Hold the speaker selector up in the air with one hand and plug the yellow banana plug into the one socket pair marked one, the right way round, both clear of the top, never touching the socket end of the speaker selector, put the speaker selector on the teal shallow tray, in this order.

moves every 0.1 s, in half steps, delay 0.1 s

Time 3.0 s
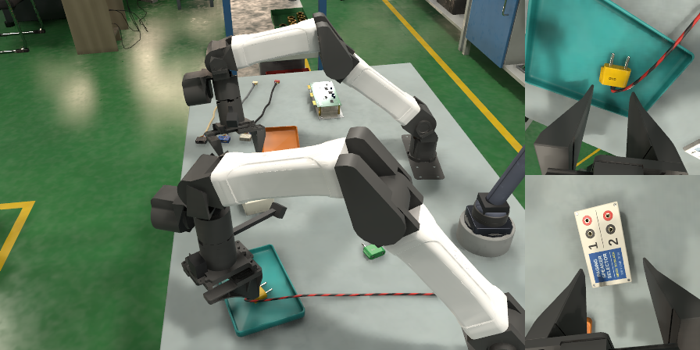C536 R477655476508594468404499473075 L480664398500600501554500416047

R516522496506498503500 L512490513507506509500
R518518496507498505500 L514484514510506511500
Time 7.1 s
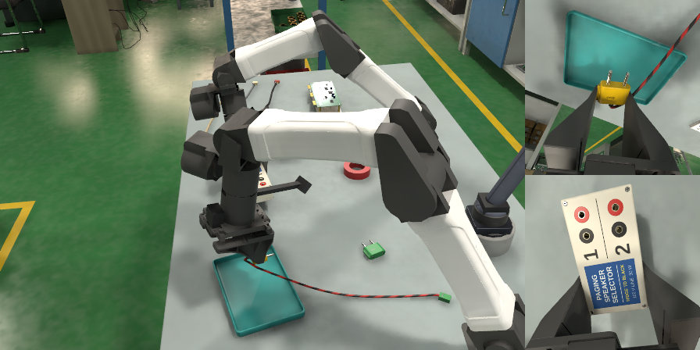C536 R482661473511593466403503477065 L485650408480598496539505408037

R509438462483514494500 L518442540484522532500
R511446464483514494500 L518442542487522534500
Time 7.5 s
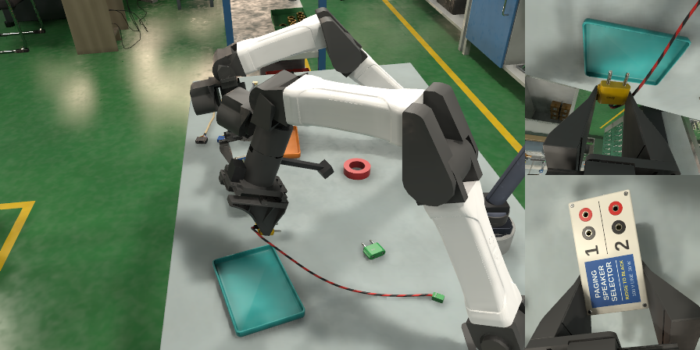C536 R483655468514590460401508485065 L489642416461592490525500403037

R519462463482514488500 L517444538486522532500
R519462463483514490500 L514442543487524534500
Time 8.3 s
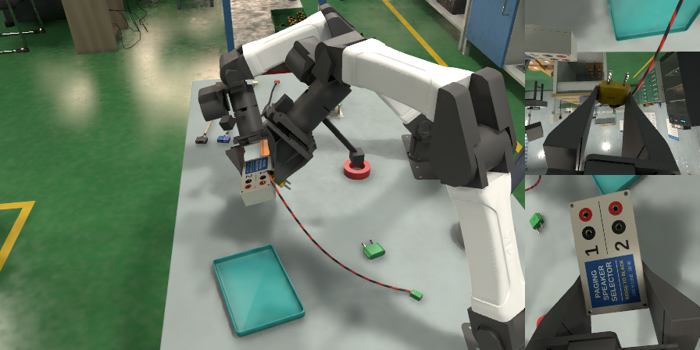C536 R488651459520582446403524501065 L496626431427568489498482402037

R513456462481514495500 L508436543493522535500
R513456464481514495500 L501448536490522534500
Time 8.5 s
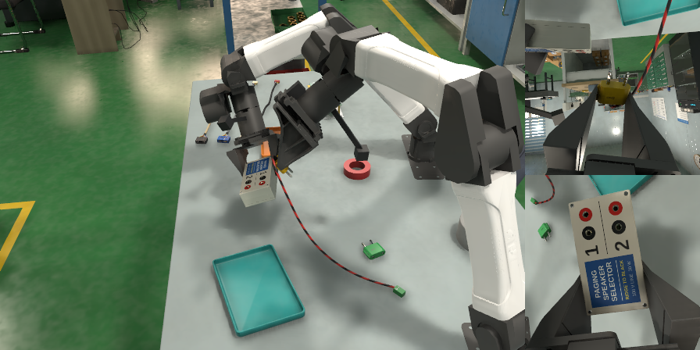C536 R489650456521579442404529504065 L498621436420559492493477403037

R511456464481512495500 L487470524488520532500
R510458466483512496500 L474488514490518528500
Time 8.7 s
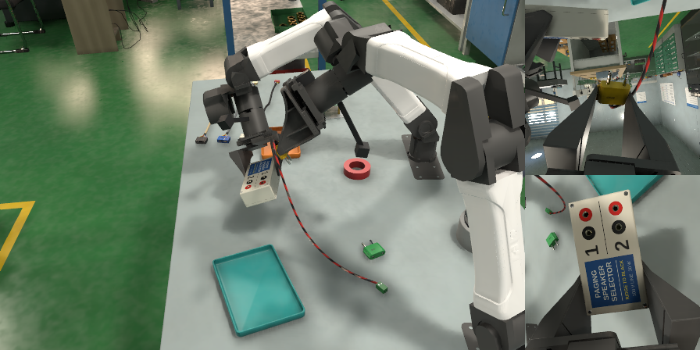C536 R490648454521576439406532508065 L498617440414550496488472405037

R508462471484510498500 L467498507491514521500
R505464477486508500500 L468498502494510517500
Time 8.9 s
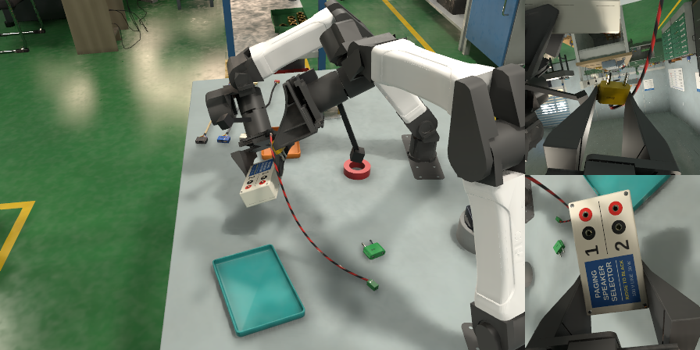C536 R491647451521574436407535511065 L495617442409542500485467407037

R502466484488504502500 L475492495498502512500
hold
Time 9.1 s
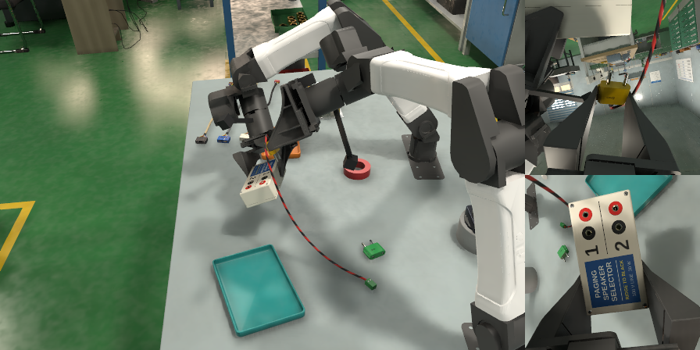C536 R491647450520572434408538513065 L492618443407538503482463409037

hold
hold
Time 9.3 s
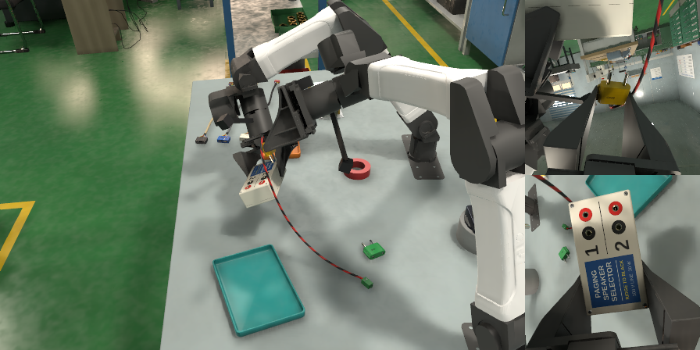C536 R491647450521572433409538513065 L491619443407536502483462409037

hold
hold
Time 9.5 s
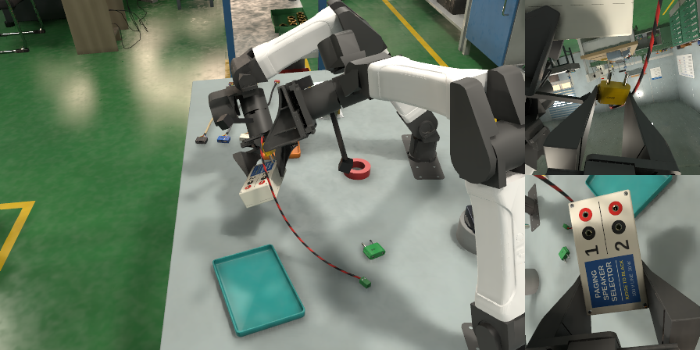C536 R491646450520572433409538513065 L491619443407536502483462409037

L489496495512496502500
L483506496523494503500
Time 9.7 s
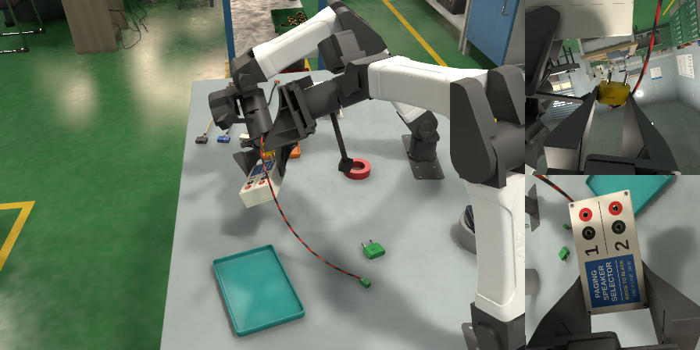C536 R491646450520572433409538513065 L491619443407536502483462409037

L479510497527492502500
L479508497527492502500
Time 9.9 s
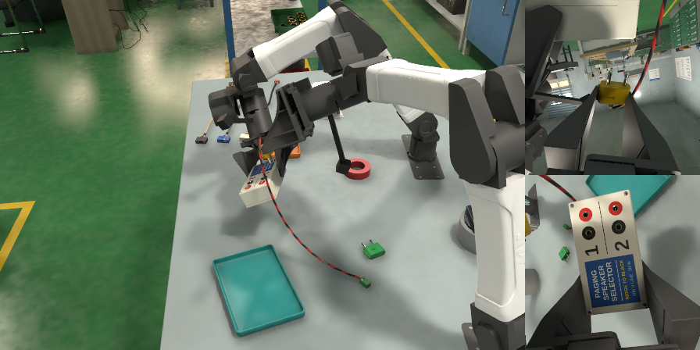C536 R491646450520572433409538513065 L489620443407536503485467407037

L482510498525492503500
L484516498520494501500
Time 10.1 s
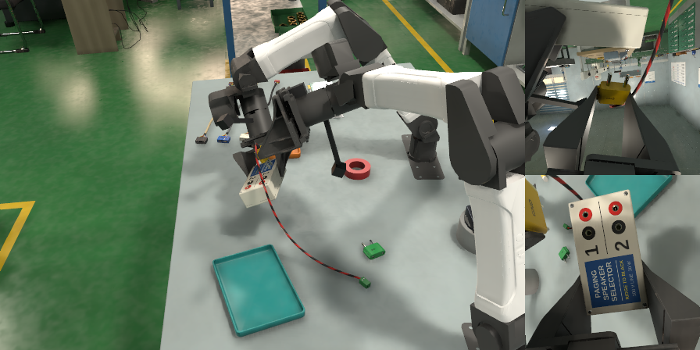C536 R491646450520572433409538513065 L487622443406535503487474404037

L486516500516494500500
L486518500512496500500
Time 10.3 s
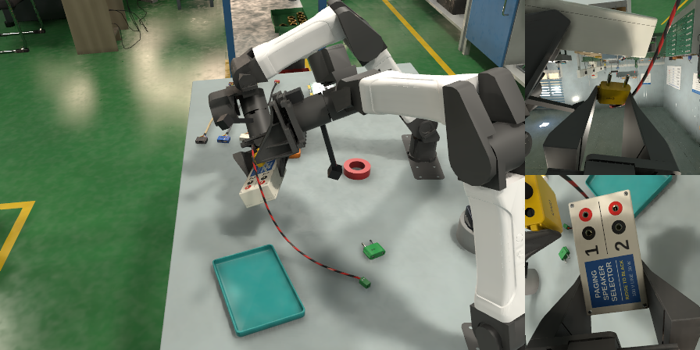C536 R491646450520572433409538513065 L486624443406535503489479403037

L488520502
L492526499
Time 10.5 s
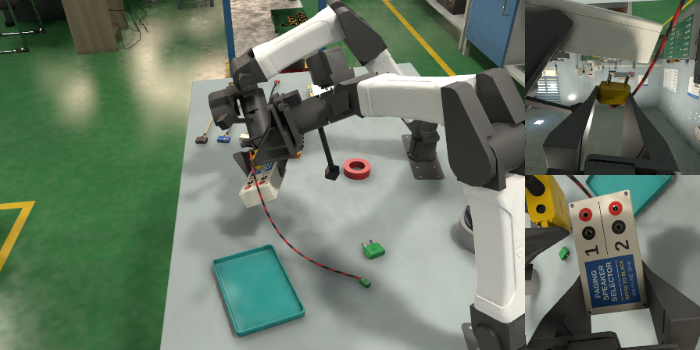C536 R491646450520572433408538513065 L485625443406534503491484402037

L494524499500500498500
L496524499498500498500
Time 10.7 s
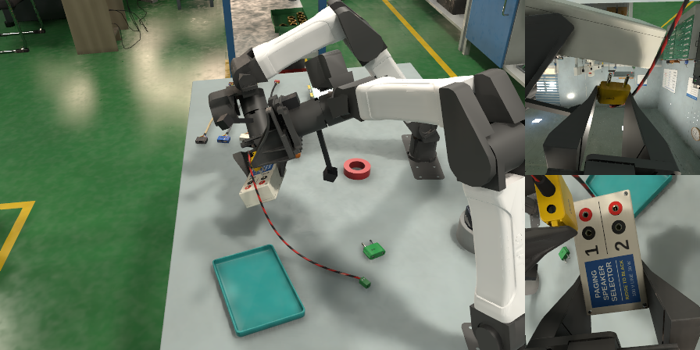C536 R491646450520572433408538513065 L484626443406534503491485402037

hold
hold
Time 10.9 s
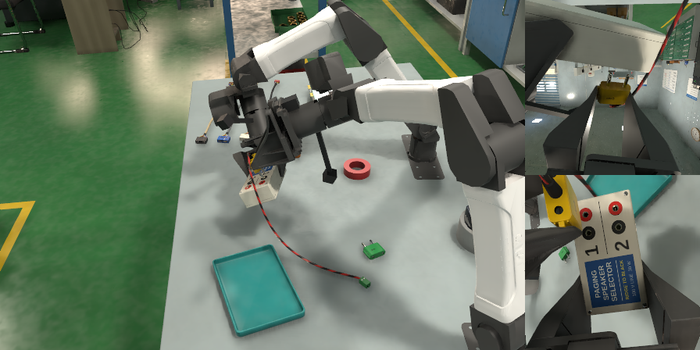C536 R491646450520572433408538513065 L484627443406534503491485402037

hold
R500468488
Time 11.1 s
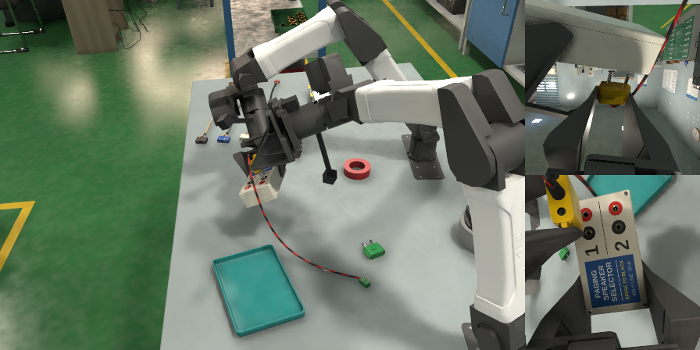C536 R491646450520572433408538513065 L484627443406534503491485402037

L496514501498500500500
L500500500501502508500
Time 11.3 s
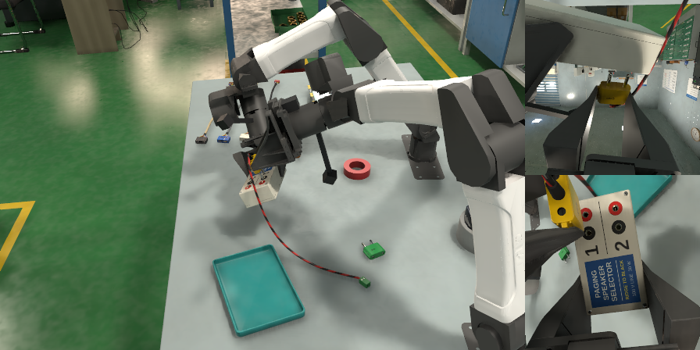C536 R491646450520572433408538513065 L484627443406534503491485402037

L504488499502502518500
L505486495503502522500
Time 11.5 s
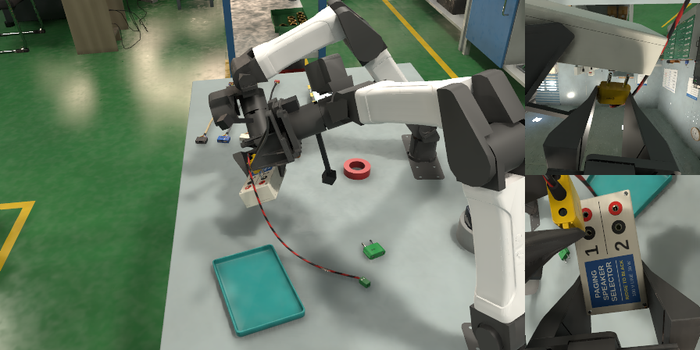C536 R491646450520572433408538513065 L484627444405532504491485402037

L508480497505504520500
L508476499506502515500
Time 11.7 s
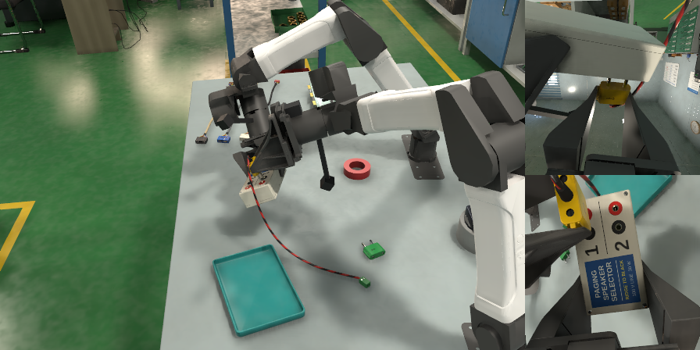C536 R491646450520572433408538513065 L484628443404527504491484402037

L504478499505500509500
L498496498503500504500
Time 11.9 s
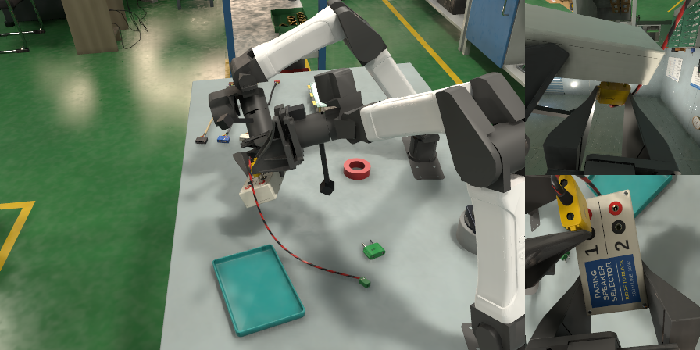C536 R491646450520572433408538513065 L485628443403523506490484402037

L494514497500500500500
L496514501
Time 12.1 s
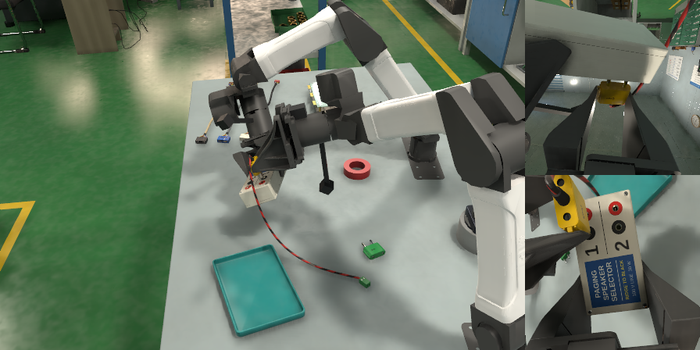C536 R491646450520572433408538513065 L484628443403522506491484402037

L496510501498500498500
hold
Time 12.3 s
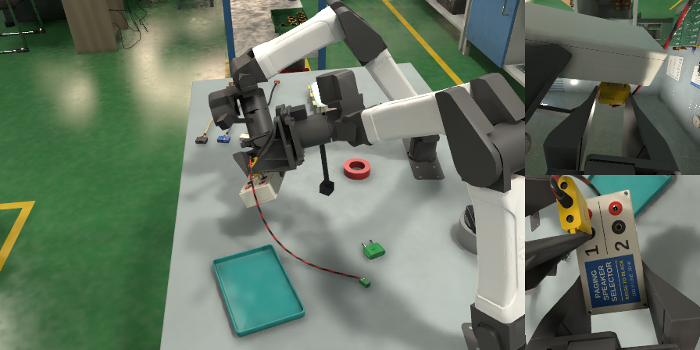C536 R491646450520572433408538513065 L484628443403522506491485402037

L496510499498500498500
L496508501
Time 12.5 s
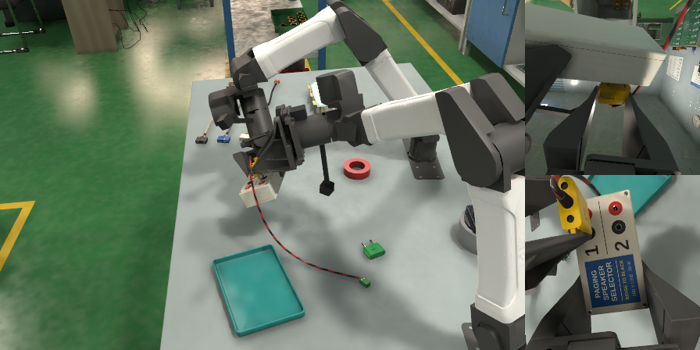C536 R491646450520572433408538513065 L484629443403522506490484402037

hold
L496510501496502499500
L498510500494502499500
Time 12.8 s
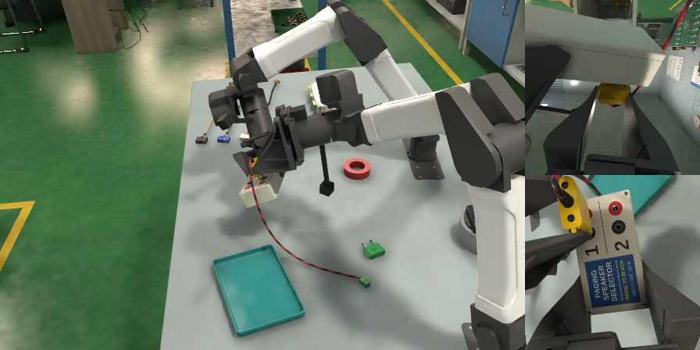C536 R491646450520572433408538513065 L484629443403522506490484402037

L500516498494502497500
L499522496494502497500
